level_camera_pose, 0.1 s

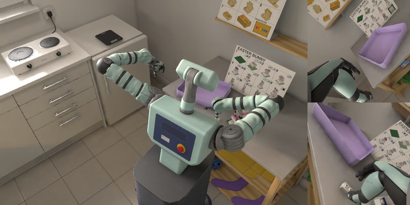R 346 1239 1148, 0 100 -1, 41 1 91, 38, tips 12 14 104, 18 64 105, 4 64 106. L -14 1086 1389, 0 100 0, -76 0 -65, 33, tips 13 -8 104, 13 -71 105, 5 -37 62. Base. Camera 1298, -3 70 72, 100 5 0
R586810537500600499541501591038t500500500i500500500m500500500 L497771597500600500424500435033t500500500i500500500m500500500 B500500500

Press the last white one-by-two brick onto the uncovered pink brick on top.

R586812537500600500541500591037
